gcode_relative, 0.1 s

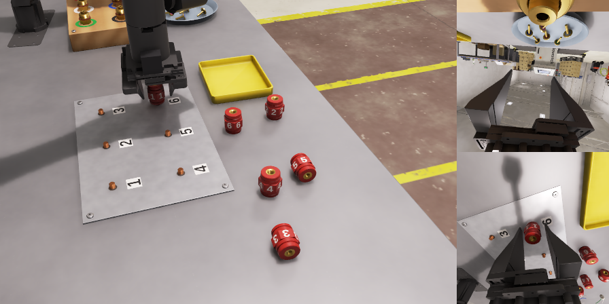R 346 -72 27, 0 2 -100, 100 6 0, 43. L 358 296 106, 89 -6 -46, 10 99 7, 75. Camera 395 -759 435, 8 78 -63, 99 -12 -2

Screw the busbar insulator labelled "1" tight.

T1 G91 G1 X1.8 Y-0.2 Z0.1 A0.1 B-0.3 C8.6 S43.2
